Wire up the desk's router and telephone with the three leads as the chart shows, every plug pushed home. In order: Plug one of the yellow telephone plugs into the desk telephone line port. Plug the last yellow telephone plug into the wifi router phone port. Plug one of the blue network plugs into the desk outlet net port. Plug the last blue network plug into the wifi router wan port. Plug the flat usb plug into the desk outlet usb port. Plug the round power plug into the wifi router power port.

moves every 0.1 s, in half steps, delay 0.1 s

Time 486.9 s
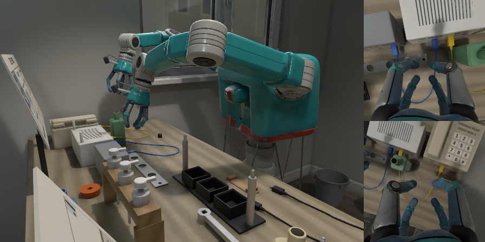C515 R434538511478594474487524596045t500471623i529500624m500529623r471500623e488483584 L459556458470595490413477544031t500522623i522500623m500478623r478500623e518494411

L586458422502536487500
L585462416502538487500
L584466414502538487500
L584472414499536487500
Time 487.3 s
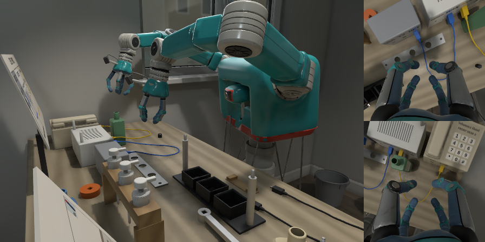C515 R434538511478594474487524596045t500471623i529500624m500529623r471500623e488483584 L478547441476597499427483566032t500522623i523500623m500477623r477500623e535487389

L585478416499538487500
L587484415499538487500
L589494414497538488500
L588500416497540488500
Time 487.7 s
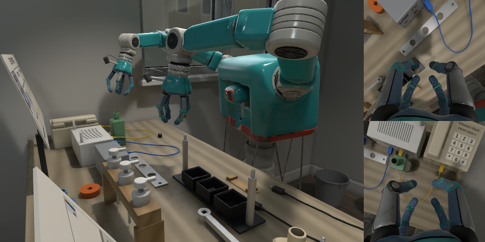C515 R434538511478594474487524596045t500471623i529500624m500529623r471500623e488483584 L497544422486599503447490584032t500522623i523500623m500477623r477500623e556488373

L587506419496540489500
L588514421494538490500
L589522423494538490500
L590526424494540490500
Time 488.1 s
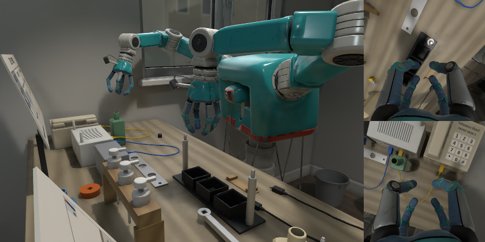C515 R434538511478594474487524596045t500471623i529500624m500529623r471500623e488483584 L517547404495600503474496596032t500522623i523500623m500477623r477500623e579491365

L587530426494540490500
L586534425492538491500
L586542425492538493500
L582548427492538493500e586512520
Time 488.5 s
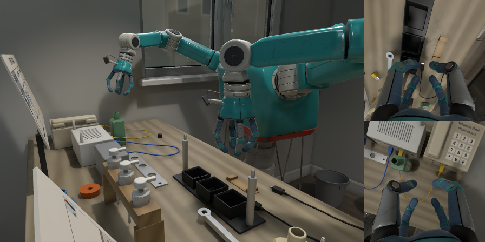C515 R434538511478594474487524596045t500471623i529500624m500529623r471500623e488483584 L538556385502600497507503600032t500522623i523500623m500477623r477500623e607494366

L571562431489532493500
L556574437489526493500
L537566453493518495500
L521550469494510497500
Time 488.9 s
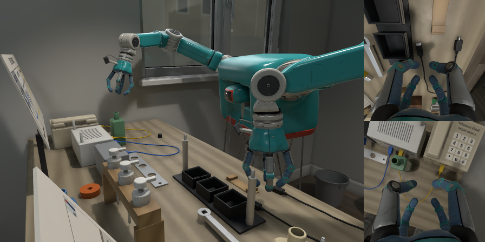C515 R434538511478594474487524596045t500471623i529500624m500529623r471500623e488483584 L550569372506599490525508596032t500522623i523500623m500477623r477500623e616495369

L510526485
L502506496500502500500
hold
hold
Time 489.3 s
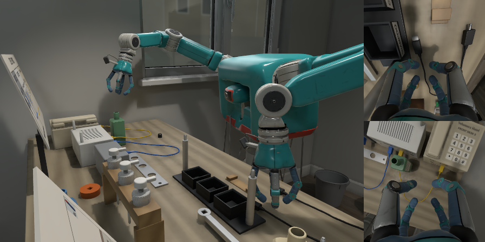C515 R434538511478594474487524596045t500471623i529500624m500529623r471500623e488483584 L552575369507599488529509595032t500522623i523500623m500477623r477500623e616495369

L499514498498502501500t500495500i496500500m500503500r504500500
L499530494498504501500i495500500m500504500
L500530496t500495500i495500500m500504500r504500500
L500522500t500495500i495500500m500504500r505500500
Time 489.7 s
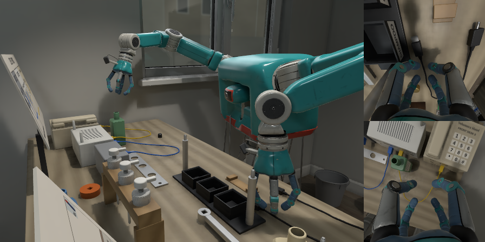C515 R434538511478594474487524596045t500471623i529500624m500529623r471500623e488483584 L552579368506599487531510595025t500518623i520500623m500480623r480500623e614495369

L501512502t500495500i495500500m500504500r505500500
L503506501t500495500i495500500m500504500r505500500
Lt500495500i495500500m500505500r505500500
Lt500495500i494500500m500505500r505500500
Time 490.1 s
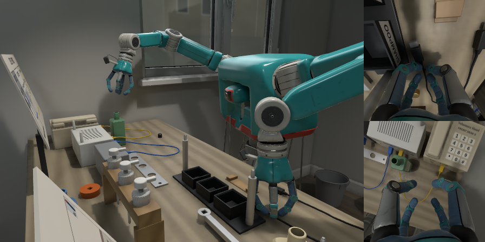C515 R434538511478594474487524596045t500471623i529500624m500529623r471500623e488483584 L552582368506599487531510595014t500512623i514500623m500484623r485500623e612495368

L503496501t500495500i494500500m500505500r505500500
L509496499t500495500i494500500m500505500r505500500
L519496501t500495500i494500500m500505500r505500500
L526496501t500494500i494500500m500505500r505500500
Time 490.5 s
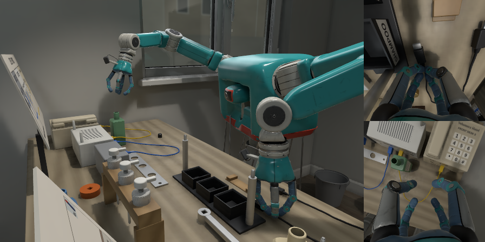C515 R434538511478594474487524596045t500471623i529500624m500529623r471500623e488483584 L553582369506599487531510595004t500507624i509500624m500490623r490500624e614495369

L531496501t500494499i492500501m500505500r506500500
L531498501t500492499i491500500m500506500r507500500e530502512
L525498499i491500499m500507501r509500501
L518500499i491500497m500509501r510500499
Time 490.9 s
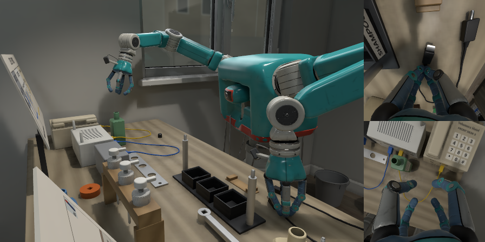C515 R434538511478594474487524596045t500471623i529500624m500529623r471500623e488483584 L559581369506599487531510595000t500505626i508500628m500492625r492500626e619495371

Lt500493497m500510499
Lt500489494i484500493m500511492r515500493
Lt500485491i479500490m500516488r520500490
Lt500483490i475500488m500519486r523500488
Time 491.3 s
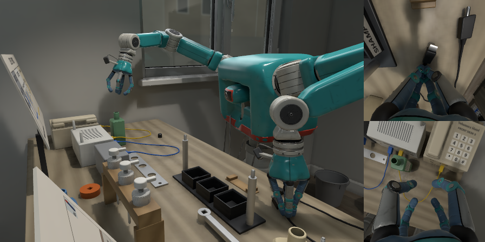C515 R434538511478594474487524596045t500471623i529500624m500529623r471500623e488483584 L560581368505599487531511595000t500505626i507500628m500494627r493500628e621495372

Lm500518488r522500488
hold
hold
hold
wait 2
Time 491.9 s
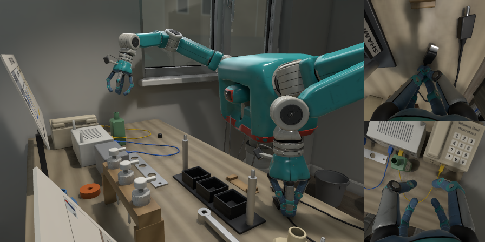C515 R434538511478594474487524596045t500471623i529500624m500529623r471500623e488483584 L560581368506599487531510595000t500505626i506500628m500494626r494500627e621495372

hold
hold
hold
hold
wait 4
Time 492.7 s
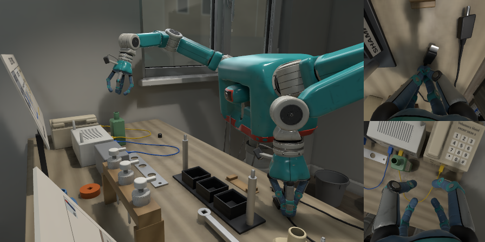C515 R434538511478594474487524596045t500471623i529500624m500529623r471500623e488483584 L560581368506599487531510595000t500505626i506500628m500494626r494500627e621495372

hold
hold
hold
hold
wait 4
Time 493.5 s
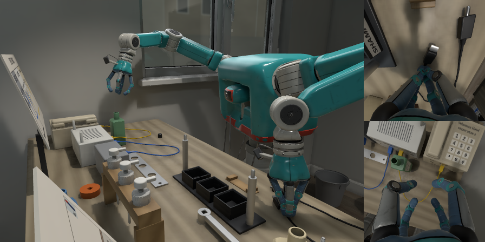C515 R434538511478594474487524596045t500471623i529500624m500529623r471500623e488483584 L560581368506599487531510595000t500505626i506500628m500494626r494500627e621495372

hold
hold
hold
hold
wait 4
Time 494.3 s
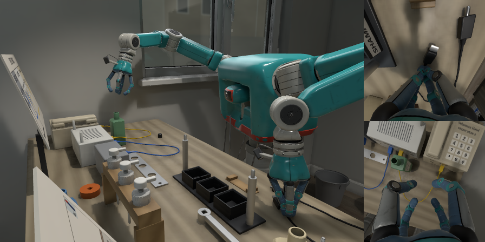C515 R434538511478594474487524596045t500471623i529500624m500529623r471500623e488483584 L560581368506599487531510595000t500505626i506500628m500494626r494500627e621495372

hold
hold
hold
hold
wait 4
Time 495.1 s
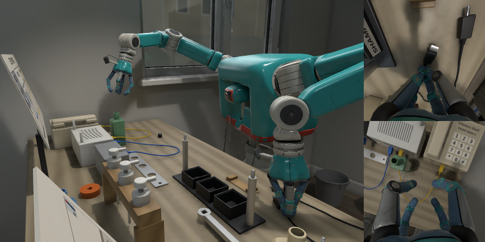C515 R434538511478594474487524596045t500471623i529500624m500529623r471500623e488483584 L560581368506599487531510595000t500505626i506500628m500494626r494500627e621495372

hold
hold
hold
hold
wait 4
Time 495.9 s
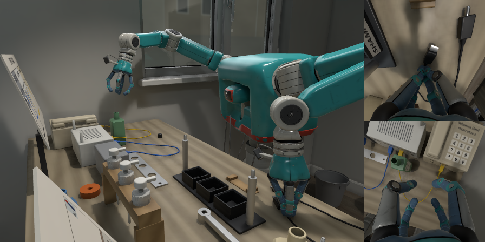C515 R434538511478594474487524596045t500471623i529500624m500529623r471500623e488483584 L560581368506599487531510595000t500505626i506500628m500494626r494500627e621495372

hold
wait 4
Lr521500488
Lr521500488
L504500500t500485491i479500489m500517489r520500489
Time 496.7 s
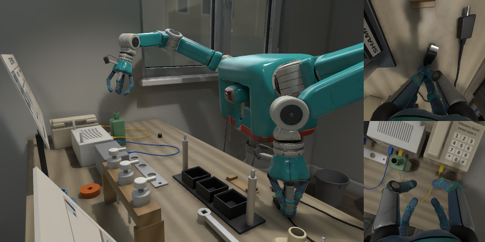C515 R434538511478594474487524596045t500471623i529500624m500529623r471500623e488483584 L560581368506599487531510595000t500505626i506500628m500494626r494500627e621495372

Lt500497495i491500495m500505494r505500496
L503498501t500514498i512500497m500486498r488500497
L503496501t500522498i523500496m500476499r478500497
L500490500i526500495m500478499r477500496
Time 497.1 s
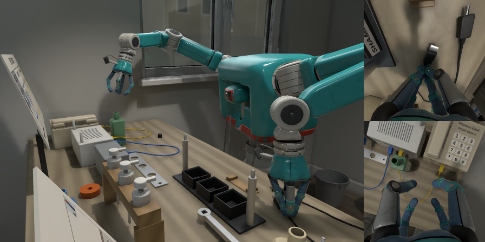C515 R434538511478594474487524596045t500471623i529500624m500529623r471500623e488483584 L560581369506599487531510595007t500511624i508500626m500490623r492500626e622495372

L500480500t500515499i520500498
L501476502504504502500i510500499
L500478507513510506500i503500500m500497500
L498482513524518509500t500501500
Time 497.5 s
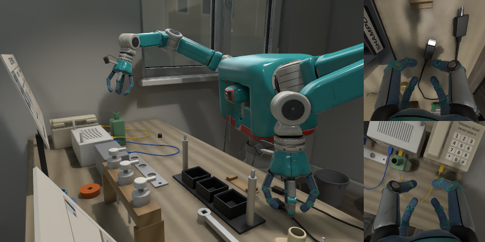C515 R434538511478594474487524596045t500471623i529500624m500529623r471500623e488483584 L560578369505599490533508594045t500529623i530500623m500471623r471500623e625494374

L497480518533524513500
L498480520536526514500e524514509
L499482514531522510500
L499488510522516506500
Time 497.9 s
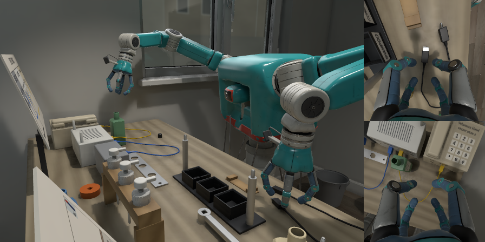C515 R434538511478594474487524596045t500471623i529500624m500529623r471500623e488482584 L559574373497599511547492588046t500530623i530500623m500471623r470500623e629496376

L499494505511508503500
hold
hold
hold
hold
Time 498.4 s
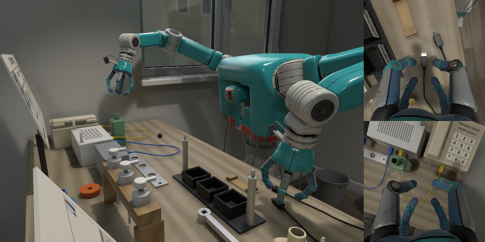C515 R434538511478594474487524596045t500471623i529500624m500529623r471500623e488482584 L559573375495598521554484583046t500530623i530500623m500471623r470500623e629497376

L503498501
L503500501
hold
hold
L503514501t500498500i498500500m500501500r502500500
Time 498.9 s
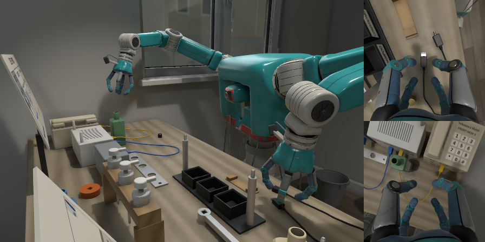C515 R434538511478594474487524596045t500471623i529500624m500529623r471500623e488482584 L559573375495598521554484583046t500530623i530500623m500471623r470500623e629497376

L504532502t500495500i495500500m500505500r506500500
L502536503500498500500t500495500
L502530503t500495500i495500500r506500500
L503520501t500495500i495500500m500505500r506500500
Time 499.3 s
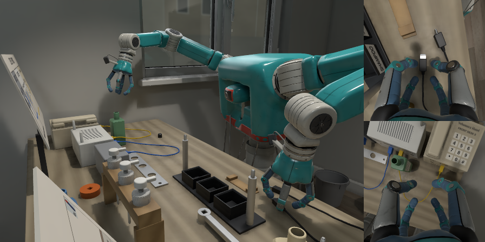C515 R434538511478594474487524596045t500471623i529500624m500529623r471500623e488482584 L559580375495598521553484583038t500525623i526500623m500474623r475500623e627496374

L502510499t500495500i495500500m500505500r506500500
L500504500t500495500i495500500r506500500
L501504502t500495500i495500500m500504500r505500500
L501504502t500495500i495500500m500504501r505500500
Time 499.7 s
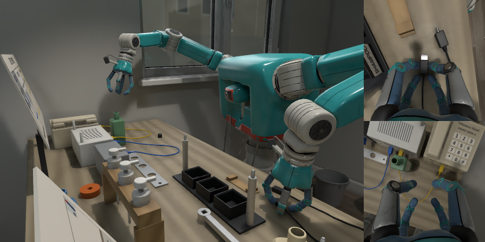C515 R434538511478594474487524596045t500471623i529500624m500529623r471500623e488482584 L559582375495598521553485583026t500519623i521500623m500480622r482500623e626496374

L501504502t500499500i499500500r505500500
Lm500503501
Lm500504500r504500500
Lr504500500
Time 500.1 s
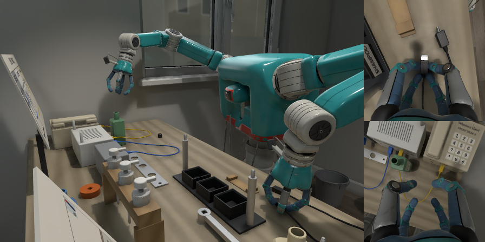C515 R434538511478594474487524596045t500471623i529500624m500529623r471500623e488482584 L559583375495598521553485584021t500519624i520500624m500485622r487500623e625496374

Lm500503501r504500501
L501498502t500496498i495500498m500501499r502500499
L497476502500494500500t500493497i489500495m500506497r506500496
L490446503500488500500t500490495i485500493m500511493r511500492
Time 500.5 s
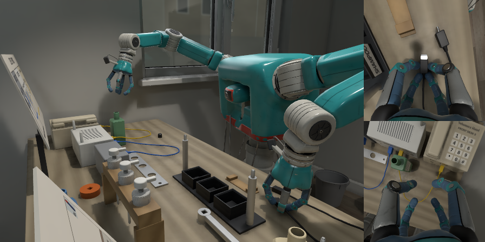C515 R434538511478594474487524596045t500471623i529500624m500529623r471500623e488482584 L559581375495598521551485584018t500517623i519500623m500486622r489500623e626496374

L482416506501484502500t500494498i490500496m500508496r508500495e521506513
L476402510501478502500i490500496m500506497e515508510
L462406522500472500500t500494497m500507497e499502498
L451418535502466499500t500493496i488500495m500508496r509500495e481498488
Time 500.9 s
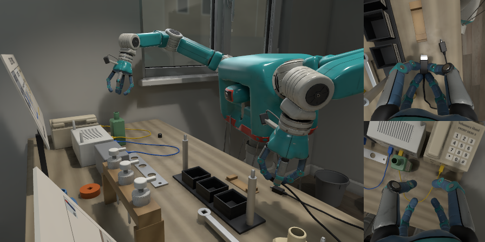C515 R434538511478594474487524596045t500471623i529500624m500529623r471500623e488482584 L553562378491598520537485592016t500517623i519500623m500487621r489500622e629497376

L443430545502462499500t500493497i489500496m500507497r508500496
L438442552500462500500t500494497i490500496m500506497r507500496
L435454559500460500500t500494498r507500497
L432460563500458500500
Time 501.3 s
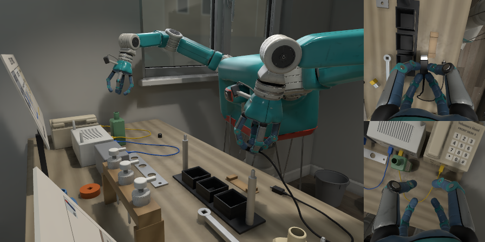C515 R434538511478594474487524596045t500471623i529500624m500529623r471500623e488483584 L539549389486598516509485598016t500517623i519500623m500487622r489500622e619495371

L432466565500458500500
L434472566500456500500
L437478567502454499500
L440484568501454502500
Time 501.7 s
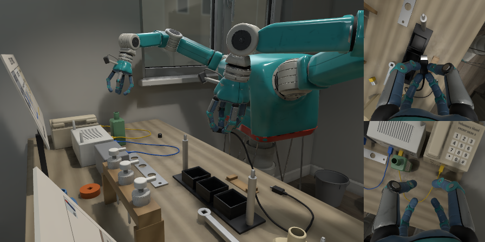C515 R434538511478594474487524596045t500471623i529500624m500529623r471500623e488483584 L526543401482598511480485597016t500517623i519500623m500487622r489500622e605493366

L441490569501454502500
L444494570500452500500e390486506
L447502568500450500500
L448508570500450500500
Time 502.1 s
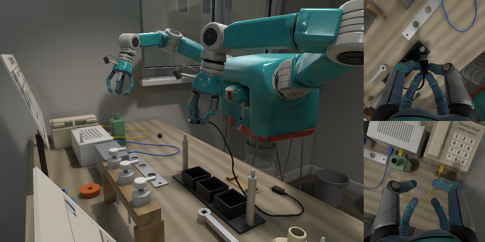C515 R434538511478594474487524596045t500471623i529500624m500529623r471500623e488483584 L513542416479598504448485584016t500517623i519500623m500487622r489500622e581491365

L448516562500450500500
L445524557500450500500
L440536544500452500500
L438550529501454502500
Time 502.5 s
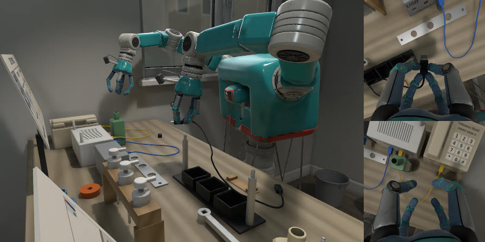C515 R434538511478594474487524596045t500471623i529500624m500529623r471500623e488483584 L498548430480598495418485555016t500517623i519500623m500487622r489500622e552490374

L437564507501460502500t500493497i489500496m500507497r508500496
L439572487498466501500t500492496i488500495m500508496r510500495e452532521
L440578473498470501500t500491496i487500494m500510495r511500494e462536515
L444576468501476502500i486500494e471540510
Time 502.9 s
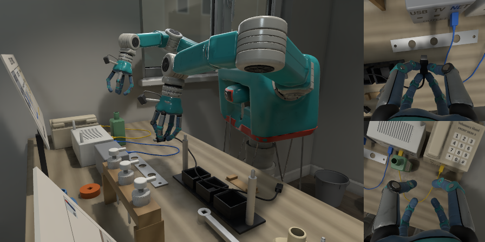C515 R434538511478594474487524596045t500471623i529500624m500529623r471500623e488483584 L484564429481598490406485531016t500516623i518500623m500487622r490500622e540498379

L458560471501482502500r511500494
L472540479498488501500m500510495
L488518491498494501500t500492497i488500495m500508496r509500495
L498502497t500494497i490500495m500506497r507500496
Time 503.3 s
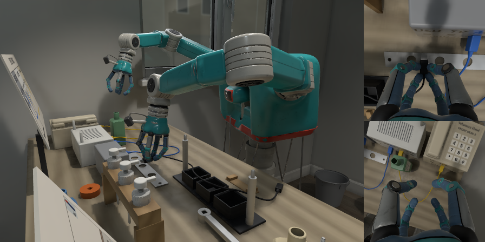C515 R434538511478594474487524596045t500471623i529500624m500529623r471500623e488483584 L477574424482598488403485522015t500516623i518500623m500488621r490500622e537503381

L502498499i490500496
Lr508500496
L500496500m500507497
L486494496500504500500
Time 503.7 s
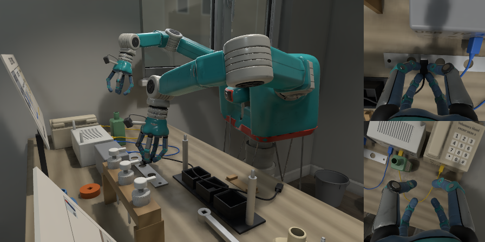C515 R434538511478594474487524596045t500471623i529500624m500529623r471500623e488483584 L477575424482598488404485522016t500517623i519500623m500487622r489500622e537503381

L474492492500506500500
L470494488501506502500
L471496487
L482496489
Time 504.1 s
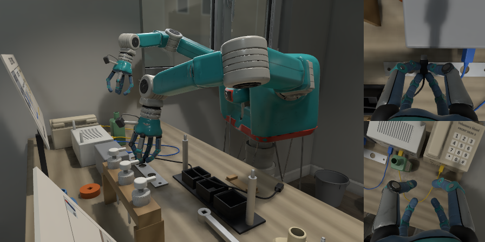C515 R434538511478594474487524596045t500471623i529500624m500529623r471500623e488483584 L471574422481598489404484525016t500517623i519500623m500487622r489500622e535504382

L489496493
L493498495
L495498496
hold
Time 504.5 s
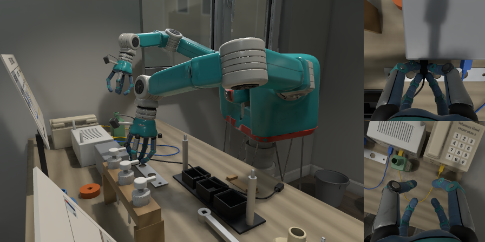C515 R434538511478594474487524596045t500471623i529500624m500529623r471500623e488483584 L469574420481598489404484525016t500516623i518500623m500487622r489500622e534505382

Lt500493497i488500495m500508496r509500495
Lt500492496i487500494m500510495r511500494
Lt500491496i486500494m500511495r512500494
L497496499m500510495r511500494
L496496498498500504500t500492497i488500495m500508496r510500495
L494496497495500507500t500493497i489500495r509500495
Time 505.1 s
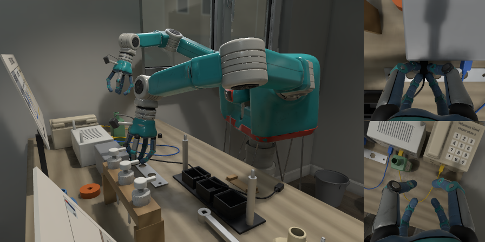C515 R434538511478594474487524596045t500471623i529500624m500529623r471500623e488483584 L469574420481598489404484525015t500516623i518500623m500488622r489500622e534505382

L493494495493500511500m500507496
L490492494492500514500i490500496m500507497r508500496
L490492494489500518500t500494497m500506497
L489490493489500520500
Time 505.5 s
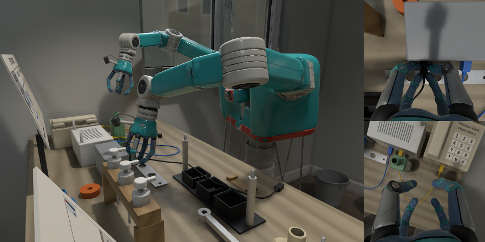C515 R434538511478594474487524596045t500471623i529500624m500529623r471500623e488483584 L468574420475596485406480526015t500516623i518500623m500488622r489500622e535505382

L486490492491500517500
L488490491494500510500
L489492493
L489494493t500495498i491500496r509500496
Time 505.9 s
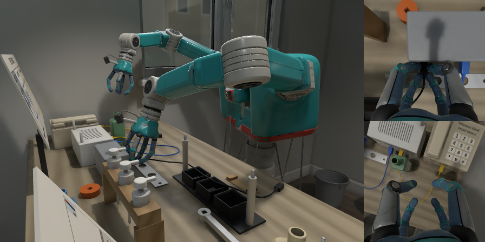C515 R434538511478594474487524596045t500471623i529500624m500529623r471500623e488483584 L467573419466592480408472528015t500515622i518500623m500487622r488500623e535504382

L489494493t500496499
hold
L494496497
L500498500
L503498501
